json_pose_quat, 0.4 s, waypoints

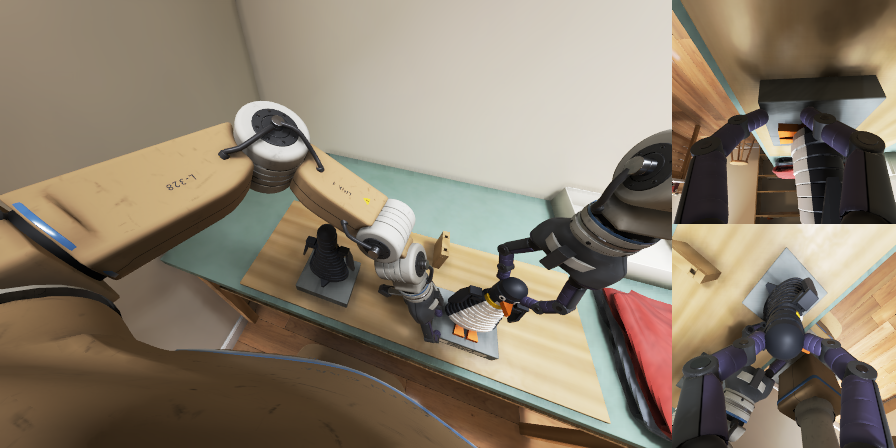R 330 -204 1008, 0 0 -100, -76 -65 0, 29, tips 0 -23 145, 0 23 146. L 294 -140 835, -1 -54 -84, 100 -1 0, 29, tips 0 24 146, 0 -22 146. Base. Head 20 52. Camera 92 25 1364, 58 21 -79, 34 -94 0
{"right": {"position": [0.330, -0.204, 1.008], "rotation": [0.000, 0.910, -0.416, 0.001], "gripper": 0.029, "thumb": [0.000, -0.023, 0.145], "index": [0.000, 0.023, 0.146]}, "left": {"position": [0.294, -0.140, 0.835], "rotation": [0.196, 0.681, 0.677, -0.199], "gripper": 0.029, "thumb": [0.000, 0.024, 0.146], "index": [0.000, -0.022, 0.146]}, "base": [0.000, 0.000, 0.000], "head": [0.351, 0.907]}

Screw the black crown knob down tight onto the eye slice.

{"right": {"position": [0.330, -0.204, 1.010], "rotation": [0.001, 0.833, -0.553, -0.001], "gripper": 0.014, "thumb": [0.000, 0.009, 0.130], "index": [0.000, -0.023, 0.120]}, "left": {"position": [0.295, -0.140, 0.834], "rotation": [0.196, 0.680, 0.677, -0.199], "gripper": 0.033, "thumb": [0.000, 0.026, 0.147], "index": [0.000, -0.023, 0.146]}, "head": [0.348, 0.907]}
